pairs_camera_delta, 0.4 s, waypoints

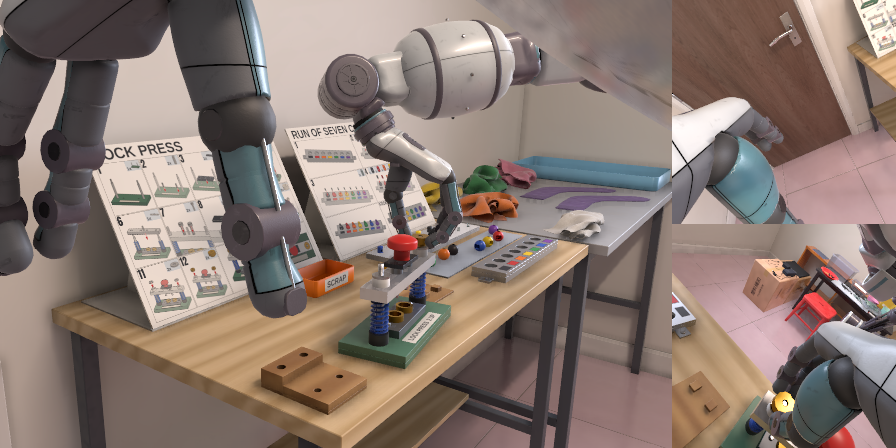R 131 14 967, -1 97 26, 96 8 -26, 21, tips 22 37 153, 34 79 154, 9 79 154. L -88 12 280, -1 97 24, 88 13 -45, 119, tips 22 14 152, 30 -130 154, 6 -130 154. Base. Camera 387, 2 -97 -24

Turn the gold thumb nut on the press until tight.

R: position x=+2 y=-1 z=+1 rotation rx=-1.0 ry=+47.7 rz=+12.6 grip=-16 thumb thumb_x=+2 thumb_y=+16 thumb_z=-4 index index_x=-1 index_y=-6 index_z=-1 middle middle_x=-1 middle_y=-9 middle_z=-3 | L: position x=+1 y=+0 z=+0 | base forward=+0 left=+0 turn_left=+0.0
